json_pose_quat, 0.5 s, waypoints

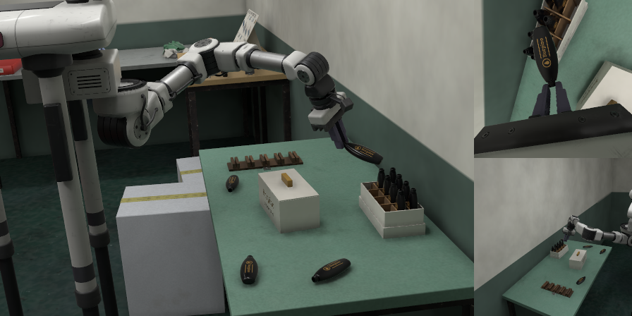R 790 13 204, 36 14 -92, -71 -60 -37, 12. Base. Camera 365 -1486 708, 9 94 -33, 99 -12 -6
{"arm": {"position": [0.790, 0.013, 0.204], "rotation": [0.145, -0.883, 0.425, -0.137], "gripper": 0.012}, "base": [0.000, 0.000, 0.000]}

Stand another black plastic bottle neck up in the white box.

{"arm": {"position": [0.794, -0.026, 0.241], "rotation": [0.239, -0.603, 0.748, -0.141], "gripper": 0.000}}
